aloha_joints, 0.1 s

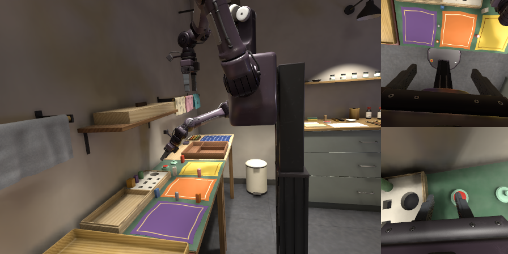R joints 32 51 -56 95 -26 -46 -91, 595 -253 109, 64 -4 -77, -7 -100 0, 41. L joints 165 19 -111 118 -56 64 -165, 307 20 527, 0 0 -100, 0 -100 0, 110. Torso joints 802. Base. Camera 39 978 519, 28 -95 -17, -96 -27 -7
[2.877, 0.335, -1.944, 2.051, -0.977, 1.122, -2.876, 1.00, 0.565, 0.884, -0.975, 1.651, -0.450, -0.796, -1.583, 0.38, 0.802, 0.000, 0.000, 0.000]

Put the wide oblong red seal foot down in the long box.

[2.878, 0.335, -1.945, 2.051, -0.978, 1.122, -2.877, 1.00, 0.520, 0.996, -0.958, 1.668, -0.426, -0.711, -1.568, 0.38, 0.802, 0.000, 0.000, 0.000]
